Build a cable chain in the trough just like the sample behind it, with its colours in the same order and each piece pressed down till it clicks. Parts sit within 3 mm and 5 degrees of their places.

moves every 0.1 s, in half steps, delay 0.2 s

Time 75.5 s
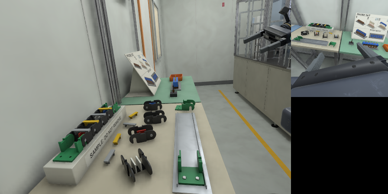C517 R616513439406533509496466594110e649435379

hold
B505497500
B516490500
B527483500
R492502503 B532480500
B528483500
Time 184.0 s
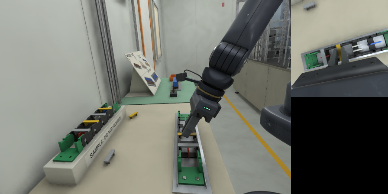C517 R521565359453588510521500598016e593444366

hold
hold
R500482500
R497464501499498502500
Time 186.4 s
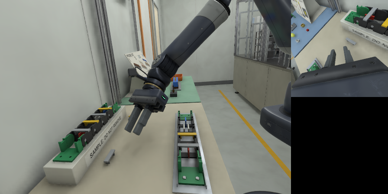C517 R482554352450564441429509570028e570458381

R471502497511466500500
R470504498513466501500
R468506498514468502500
R468506499517470501500
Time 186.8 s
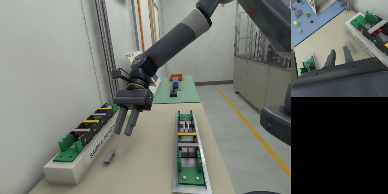C517 R476555351467568435413505550028e562466383

R470510500518474499500
R474514500515478500500
R483516499513484499500
R491516501510490498500
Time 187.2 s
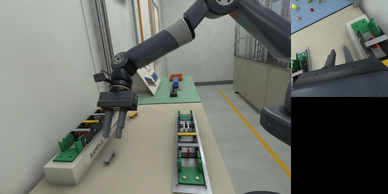C517 R468556351482576438404501529028e554476382

R497508501504494500500
hold
R502498501500500500500
hold
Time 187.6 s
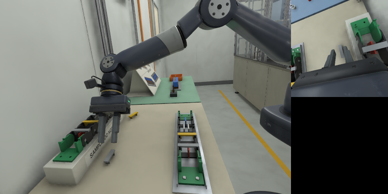C517 R465560351488581443402500521028e551482381

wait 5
R503498499
hold
hold
hold
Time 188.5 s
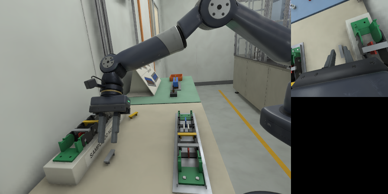C517 R466560351488581443402500521028e551482381

R502514496
R502530490
R500536489
R500532494
R501526498
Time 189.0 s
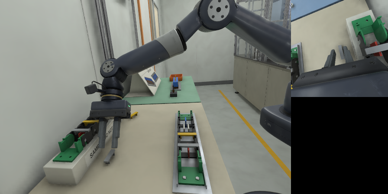C517 R465564350488581443402500520028e550484380

R502516501
R502506501
R502502501500502500500
hold
